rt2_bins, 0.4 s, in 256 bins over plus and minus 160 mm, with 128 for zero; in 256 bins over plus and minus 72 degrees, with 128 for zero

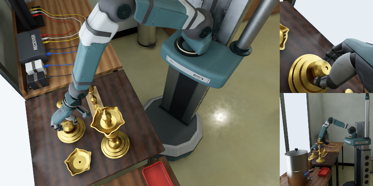R 610 -256 64, 0 0 -100, 89 -45 0, 46, tips 15 14 124, 21 75 125, 4 75 125. Base. Camera 670 217 855, -43 -35 -83, -64 77 1

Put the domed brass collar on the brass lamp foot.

0 128 128 119 128 128 128 170 128 115 131 128 136 131 128 132 129 128 128 128
